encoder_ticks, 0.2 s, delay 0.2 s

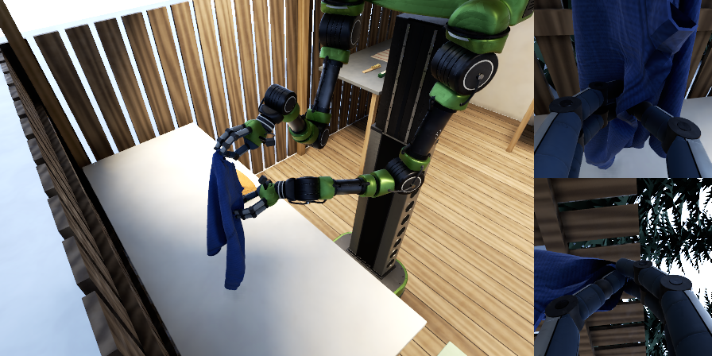R joints -19 21 123 -10 -93 8, 687 -72 606, 100 9 4, -4 -1 100, 0, tips 0 -5 145, 12 2 147, -12 6 147. L joints -24 7 94 49 -35 45, 675 -62 360, 97 -16 -21, -18 -98 -8, 0, tips 0 6 146, 12 -6 148, -12 -4 147. Torso joints 827. Base. Camera 1004 590 1134, -43 -62 -66, -79 61 -5
1836,2287,3453,1930,990,2139,0,0,-5,145,12,2,147,-12,6,147,1771,2131,3118,2604,1651,2560,0,0,6,146,12,-6,148,-12,-4,147,827,0,0,2048

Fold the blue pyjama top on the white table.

1837,2288,3450,1931,993,2138,0,0,19,131,12,-18,136,-12,-15,136,1771,2130,3119,2605,1651,2559,0,0,-19,131,12,17,136,-12,16,136,827,0,0,2048
